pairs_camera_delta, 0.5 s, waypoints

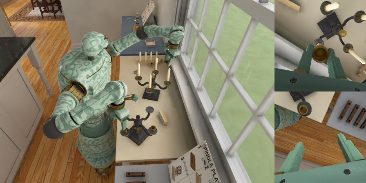R -87 149 850, -1 74 68, 62 53 -57, 69. L 198 -190 1157, -14 68 72, -48 -68 56, 28. Base. Camera 1023, 0 -74 -68

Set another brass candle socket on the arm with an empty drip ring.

R: position x=+0 y=+0 z=+0 | L: position x=-79 y=+104 z=-77 rotation rx=-4.5 ry=+17.1 rz=+27.9 grip=-28
